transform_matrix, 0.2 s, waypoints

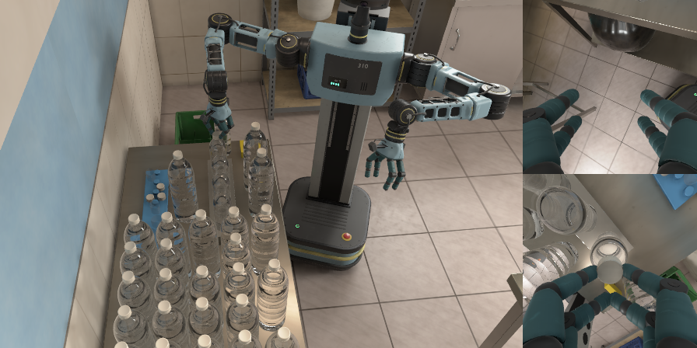R 332 -421 227, 2 0 -100, -35 -94 0, 21, tips 17 -18 129, 19 19 130, -19 5 125, -19 -4 125. L 484 164 294, 41 -7 -91, -70 -66 -27, 71, tips 19 43 131, 19 -44 131, -19 -44 131, -19 44 131. Base. Camera 1561 40 1371, -67 -16 -72, -25 97 1
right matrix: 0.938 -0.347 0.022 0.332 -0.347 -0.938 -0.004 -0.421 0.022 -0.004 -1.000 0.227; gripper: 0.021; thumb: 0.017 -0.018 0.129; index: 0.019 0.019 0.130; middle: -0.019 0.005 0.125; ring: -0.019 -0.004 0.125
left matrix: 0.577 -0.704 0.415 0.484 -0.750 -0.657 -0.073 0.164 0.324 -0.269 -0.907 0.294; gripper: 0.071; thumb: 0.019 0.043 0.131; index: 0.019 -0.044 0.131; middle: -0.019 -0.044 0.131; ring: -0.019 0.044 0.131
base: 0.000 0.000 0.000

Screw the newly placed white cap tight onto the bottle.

right matrix: 0.782 -0.623 0.001 0.333 -0.623 -0.782 -0.001 -0.419 0.001 0.000 -1.000 0.215; gripper: 0.007; thumb: 0.018 0.012 0.114; index: 0.019 -0.023 0.102; middle: -0.019 -0.021 0.106; ring: -0.019 0.022 0.106
left matrix: 0.577 -0.704 0.413 0.485 -0.751 -0.656 -0.070 0.161 0.321 -0.270 -0.908 0.294; gripper: 0.070; index: 0.019 -0.043 0.131; middle: -0.019 -0.043 0.131
